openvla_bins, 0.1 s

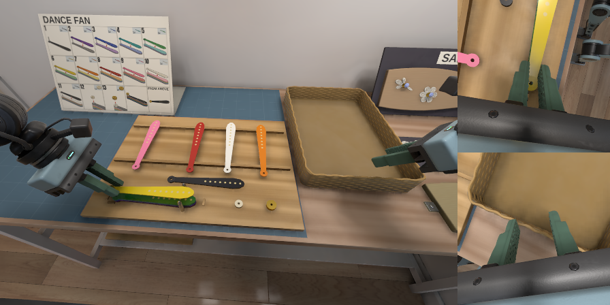R 330 9 401, -27 23 94, 86 -39 34, 39. L -248 74 416, 46 59 66, -5 76 -65, 13. Base. Camera 431, 0 -65 -76

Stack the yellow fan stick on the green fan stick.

128 128 128 128 128 128 92 128 129 129 128 128 128 23 128 128 128
